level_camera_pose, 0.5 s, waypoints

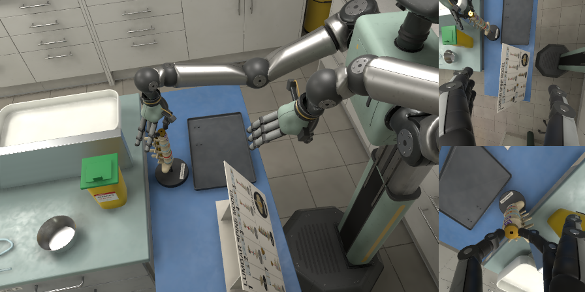R -247 991 842, 1 100 0, -60 1 -80, 22, tips 0 -21 144, 23 94 137, 0 18 146, -23 93 137. L 121 733 585, -28 93 23, 96 25 13, 126, tips 0 76 145, 23 -74 147, 0 -74 147, -23 -74 147. Base. Camera 1274, -3 79 61, 100 4 0
R438748461501600500440501420022t500500500i500500500m500500500r500500500 L530683396472593523596525513126t500500500i500500500m500500500r500500500 B500500500

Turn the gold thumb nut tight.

R438748461502600501401501515006t500504499i500502499m500492498r500502498
